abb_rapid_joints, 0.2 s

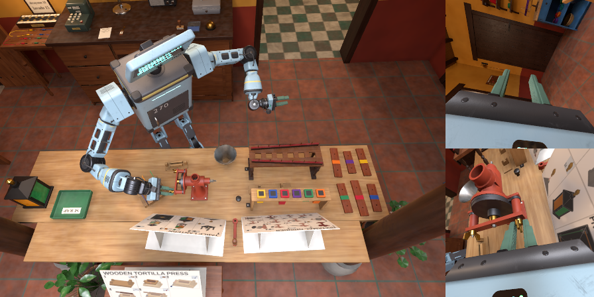R joints 40 53 -24 107 -93 63 -25, 491 -252 171, 34 67 -67, 80 -58 -17, 15. L joints 41 79 -67 107 -24 -95 -146, 401 645 181, 48 88 2, 0 3 -100, 42. Torso joints 480. Base. Camera 1105 -272 1454, -44 26 -86, 58 81 -5
T_ROB_R: MoveAbsJ [39.5,53.2,-24.0,106.5,-92.8,63.2,-25.5], vmax, fine, tool0;
T_ROB_R: g_MoveTo 14.8;
T_ROB_L: MoveAbsJ [41.1,79.0,-66.5,106.7,-23.9,-94.7,-145.8], vmax, fine, tool0;
T_ROB_L: g_MoveTo 41.6;
Set_torso [479.5];
Set_base [0.0,0.0,0.0];

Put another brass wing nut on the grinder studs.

T_ROB_R: MoveAbsJ [41.8,51.3,-24.2,100.8,-85.7,68.1,-25.0], vmax, fine, tool0;
T_ROB_R: g_MoveTo 0.0;
Set_base [-0.1,-0.1,0.0];
